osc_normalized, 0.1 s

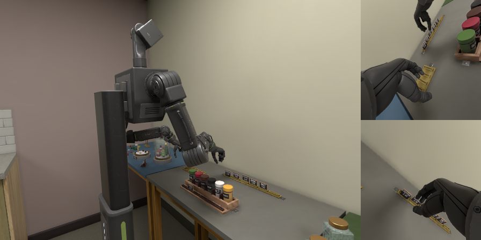R 501 -59 954, 20 -1 -98, 98 -1 20, 16, tips 13 25 105, 20 54 105, 5 53 105, -8 34 55, -18 32 50. L 372 168 957, 0 0 -100, -87 50 0, 45, tips 13 -10 105, 20 -68 105, 6 -68 106, -9 -34 55, -18 -33 50. Base. Camera -328 -899 1341, 55 83 -11, 83 -56 -3

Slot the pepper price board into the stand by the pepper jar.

[0.105, 0.009, -0.067, 0.000, 0.000, 0.000, 0.61, 0.000, 0.000, 0.000, 0.000, 0.000, 0.000, 0.000, 0.000, 0.000, 0.000, 0.000, 0.000, 0.000, 0.000, 0.000, 0.000, 0.000, 0.000, 0.000, 0.000, 0.000, -0.12, 0.000, 0.000, 0.000, 0.000, 0.000, 0.000, 0.000, 0.000, 0.000, 0.000, 0.000, 0.000, 0.000, 0.000, 0.000, 0.000, 0.000, 0.000]
